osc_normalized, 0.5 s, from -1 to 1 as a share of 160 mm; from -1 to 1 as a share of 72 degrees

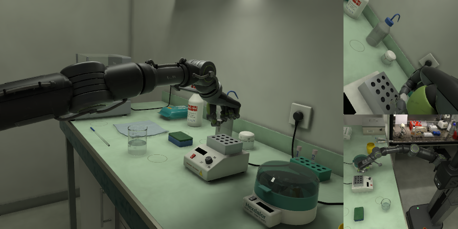R 728 -163 161, 13 -4 -99, 96 25 12, 2, tips 18 37 97, 22 59 96, 7 50 64, -12 47 58, -26 45 54. Camera 148 -805 414, 51 82 -26, 86 -52 5

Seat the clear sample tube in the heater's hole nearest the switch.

[0.124, 0.273, -0.136, 0.005, -0.015, -0.122, 0.99, 0.000, 0.000, 0.000, 0.000, 0.000, 0.000, 0.000, 0.000, 0.000, 0.000, 0.000, 0.000, 0.000, 0.000, 0.000]
